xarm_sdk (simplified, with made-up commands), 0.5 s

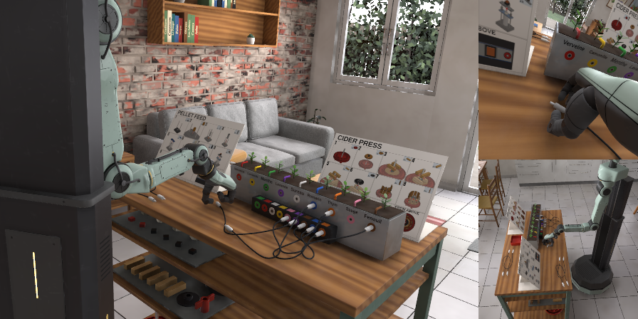R 563 -212 860, 19 15 -97, 61 -79 0, 16, tips 23 31 129, 23 78 131, 8 52 89, -13 48 79. Base. Camera -909 -567 1468, 94 18 -28, 20 -98 5
arm.set_servo_cartesian([562.9, -211.9, 859.7, 180.0, -14.0, 37.8])
arm.set_gripper_position(116)
arm.move_thumb(22.8, 30.5, 128.6)
arm.move_index(23.4, 78.3, 130.8)
arm.move_middle(8.2, 52.4, 89.4)
arm.move_ring(-13.4, 48.3, 79.2)
base.move(0.0, 0.0, 0.0)

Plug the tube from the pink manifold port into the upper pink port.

arm.set_servo_cartesian([524.8, -230.4, 914.6, 180.0, -14.1, 37.8])
arm.set_gripper_position(94)
arm.move_thumb(21.7, 34.1, 129.1)
arm.move_index(23.5, 78.3, 130.1)
arm.move_middle(8.2, 52.5, 89.9)
arm.move_ring(-13.5, 48.2, 79.3)
